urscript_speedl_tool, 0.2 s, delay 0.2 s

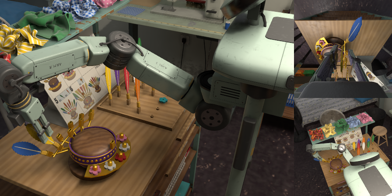R -312 640 770, 13 95 28, -90 0 43, 30. Base. Camera 874, 0 56 83, 100 -1 0

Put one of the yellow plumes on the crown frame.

speedl(in_tool([0.000, 0.000, 0.000, 0.00, 0.00, 0.00]), a=5)
rq_move(255)
set_base([0.000, 0.000, 0.00])
